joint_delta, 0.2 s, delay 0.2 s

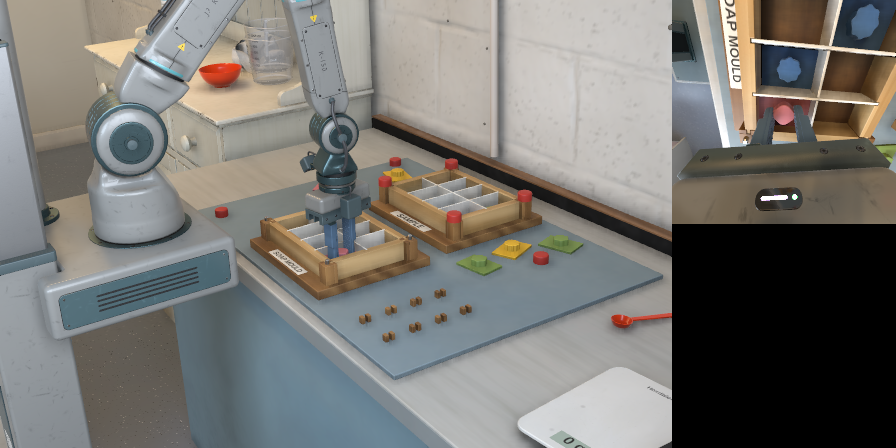R joints 11 35 0 136 1 9 68, 393 -69 59, 0 0 -100, 99 16 0, 26. Torso joints 548. Base. Camera -344 -1343 742, 46 80 -39, 85 -52 -5

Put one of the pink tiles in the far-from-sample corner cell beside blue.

R501532501495502472498490 B500500500
